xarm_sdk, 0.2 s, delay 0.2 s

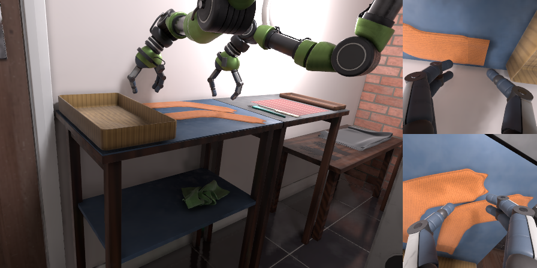R 573 -125 848, -1 -1 -100, -88 -47 2, 58, tips 0 -38 145, 12 37 146, -12 37 146. L 725 117 849, 33 -11 -94, 6 99 -10, 62, tips 0 40 145, 12 -39 147, -12 -39 147. Base. Camera -157 602 1026, 72 -62 -32, -63 -77 9
right.set_servo_cartesian([573.0, -124.6, 847.8, 179.1, -0.2, -61.7])
right.set_gripper_position(388)
right.move_thumb(0.0, -37.6, 145.0)
right.move_index(11.5, 37.1, 146.3)
right.move_middle(-11.5, 37.1, 146.3)
left.set_servo_cartesian([724.8, 117.3, 849.2, -174.0, 19.7, 178.4])
left.set_gripper_position(416)
left.move_thumb(0.0, 40.2, 145.5)
left.move_index(11.5, -38.5, 146.5)
left.move_middle(-11.5, -38.5, 146.5)
base.move(0.0, 0.0, 0.0)

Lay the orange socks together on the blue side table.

right.set_servo_cartesian([573.8, -141.6, 804.9, 178.9, -0.1, -58.9])
right.set_gripper_position(301)
right.move_thumb(0.0, -30.8, 145.1)
right.move_index(11.5, 29.9, 146.3)
right.move_middle(-11.5, 29.9, 146.3)
left.set_servo_cartesian([726.4, 113.7, 806.9, -174.0, 19.7, 179.6])
left.set_gripper_position(326)
left.move_thumb(0.0, 32.8, 145.5)
left.move_index(11.5, -31.4, 146.5)
left.move_middle(-11.5, -31.4, 146.5)
base.move(0.2, -0.1, 0.0)
